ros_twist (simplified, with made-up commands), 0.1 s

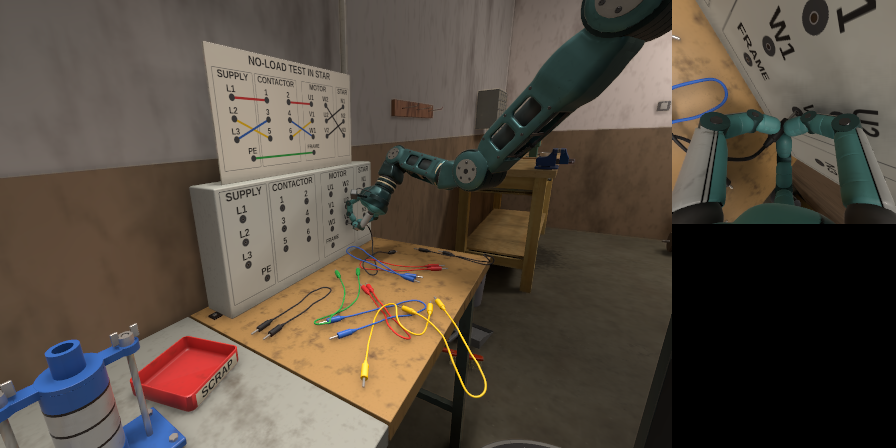R 654 -155 109, 68 -1 -73, 42 -81 41, 8, tips 0 -14 136, 8 5 135, -12 7 136. Base. Camera 147 667 381, 55 -79 -27, -82 -57 -4

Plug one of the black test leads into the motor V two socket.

twist: {linear: {x: -0.004, y: 0.001, z: 0.004}, angular: {x: 0.00, y: 0.00, z: 0.00}}
gripper: {position: 0.000}
thumb: {thumb_x: 0.000, thumb_y: 0.000, thumb_z: 0.000}
index: {index_x: 0.000, index_y: 0.000, index_z: 0.000}
middle: {middle_x: 0.000, middle_y: 0.000, middle_z: 0.000}
cmd_vel: {linear: {x: 0.000, y: 0.000}, angular: {z: 0.00}}
